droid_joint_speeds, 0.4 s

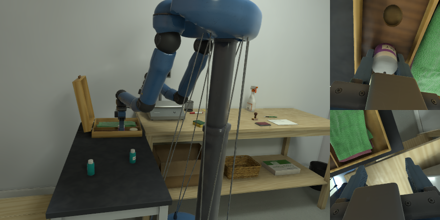R joints 11 16 100 10 -104 -39, 559 -268 152, 22 14 -97, 53 -85 0, 77. L joints -26 23 71 0 -94 68, 522 -1 44, 0 0 -100, 67 -75 0, 43. Torso joints 819. Base. Camera -426 1112 553, 47 -85 -25, -86 -50 5

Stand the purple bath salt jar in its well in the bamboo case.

[0.00, 0.00, 0.00, 0.00, 0.00, 0.00, 0.18, 0.01, 0.01, -0.02, 0.01, 0.00, -0.01, 0.39, 0.000, 0.000, 0.000, 0.000]
